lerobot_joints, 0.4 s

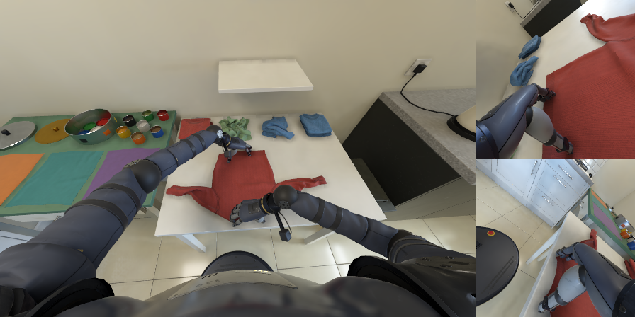R joints 15 41 -56 121 54 -61 -33, 294 -56 16, 0 0 -100, 0 100 0, 96, tips 15 -12 123, 21 104 125, 4 106 125, -13 107 122, -28 104 102. L joints 59 6 -76 45 86 -45 -44, 618 -44 14, 0 -1 -100, -34 94 -1, 96, tips 15 12 123, 21 -105 125, 4 -107 125, -12 -107 122, -28 -104 103. Torso joints 740. Base. Camera 123 -5 663, 60 -4 -80, -7 -100 0
{"right_j1.pos": 15.3, "right_j2.pos": 40.5, "right_j3.pos": -56.1, "right_j4.pos": 120.9, "right_j5.pos": 53.8, "right_j6.pos": -61.2, "right_j7.pos": -33.1, "right_grip.pos": 100, "right_thumb_x.pos": 14.6, "right_thumb_y.pos": -12.1, "right_thumb_z.pos": 122.7, "right_index_x.pos": 20.8, "right_index_y.pos": 103.9, "right_index_z.pos": 124.8, "right_middle_x.pos": 4.2, "right_middle_y.pos": 106.3, "right_middle_z.pos": 125.3, "right_ring_x.pos": -12.7, "right_ring_y.pos": 106.5, "right_ring_z.pos": 122.0, "right_little_x.pos": -27.7, "right_little_y.pos": 104.1, "right_little_z.pos": 102.3, "left_j1.pos": 59.0, "left_j2.pos": 5.6, "left_j3.pos": -75.9, "left_j4.pos": 45.5, "left_j5.pos": 86.1, "left_j6.pos": -45.4, "left_j7.pos": -43.5, "left_grip.pos": 100, "left_thumb_x.pos": 15.2, "left_thumb_y.pos": 12.2, "left_thumb_z.pos": 122.9, "left_index_x.pos": 21.1, "left_index_y.pos": -104.7, "left_index_z.pos": 124.6, "left_middle_x.pos": 4.0, "left_middle_y.pos": -106.6, "left_middle_z.pos": 124.6, "left_ring_x.pos": -12.4, "left_ring_y.pos": -106.9, "left_ring_z.pos": 121.7, "left_little_x.pos": -28.1, "left_little_y.pos": -103.7, "left_little_z.pos": 102.6, "t1.pos": 739.5, "forward.pos": 0.0, "left.pos": 0.0, "turn_left.pos": 0.0}

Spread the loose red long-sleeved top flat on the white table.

{"right_j1.pos": 16.1, "right_j2.pos": 41.1, "right_j3.pos": -55.6, "right_j4.pos": 123.0, "right_j5.pos": 54.5, "right_j6.pos": -62.9, "right_j7.pos": -31.5, "right_grip.pos": 81, "right_thumb_x.pos": 14.6, "right_thumb_y.pos": 5.9, "right_thumb_z.pos": 124.7, "right_index_x.pos": 20.8, "right_index_y.pos": 92.0, "right_index_z.pos": 125.8, "right_middle_x.pos": 4.2, "right_middle_y.pos": 94.3, "right_middle_z.pos": 125.3, "right_ring_x.pos": -12.7, "right_ring_y.pos": 94.5, "right_ring_z.pos": 122.0, "right_little_x.pos": -27.7, "right_little_y.pos": 96.1, "right_little_z.pos": 106.3, "left_j1.pos": 60.4, "left_j2.pos": 6.5, "left_j3.pos": -78.1, "left_j4.pos": 47.4, "left_j5.pos": 86.9, "left_j6.pos": -45.4, "left_j7.pos": -41.3, "left_grip.pos": 82, "left_thumb_x.pos": 15.2, "left_thumb_y.pos": -4.8, "left_thumb_z.pos": 124.8, "left_index_x.pos": 21.1, "left_index_y.pos": -92.7, "left_index_z.pos": 125.6, "left_middle_x.pos": 4.1, "left_middle_y.pos": -94.5, "left_middle_z.pos": 125.2, "left_ring_x.pos": -12.4, "left_ring_y.pos": -94.9, "left_ring_z.pos": 121.7, "left_little_x.pos": -28.1, "left_little_y.pos": -94.7, "left_little_z.pos": 107.6, "t1.pos": 738.9, "forward.pos": 0.1, "left.pos": 0.0, "turn_left.pos": 0.0}
